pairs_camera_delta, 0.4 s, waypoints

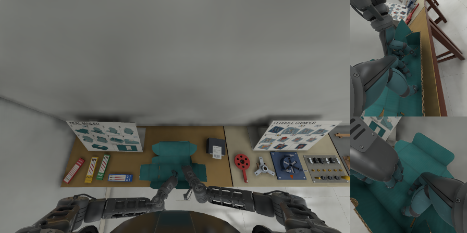R 62 398 831, -13 41 90, -33 -88 35, 24, tips 14 19 124, 16 72 125, 6 43 74, -10 40 66. L -32 421 810, -16 0 99, -86 50 -14, 33, tips 25 -26 124, 22 -73 126, 4 -75 125, -13 -75 122. Base. Head 0 69. Camera 1695, 0 -36 -93

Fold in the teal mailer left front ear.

R: position x=+1 y=+5 z=+12 rotation rx=+0.6 ry=+0.0 rz=+0.1 grip=+4 thumb thumb_x=+2 thumb_y=-1 thumb_z=+1 index index_x=-1 index_y=+7 index_z=+1 middle middle_x=+0 middle_y=+0 middle_z=+0 ring ring_x=+0 ring_y=+0 ring_z=+0 | L: position x=+0 y=+0 z=-1 rotation rx=-0.2 ry=+0.1 rz=-0.5 grip=+13 thumb thumb_x=-10 thumb_y=+10 thumb_z=+0 index index_x=-1 index_y=-4 index_z=+0 middle middle_x=+0 middle_y=-2 middle_z=+0 ring ring_x=+0 ring_y=-2 ring_z=+0 | base forward=+0 left=+0 turn_left=+0.0
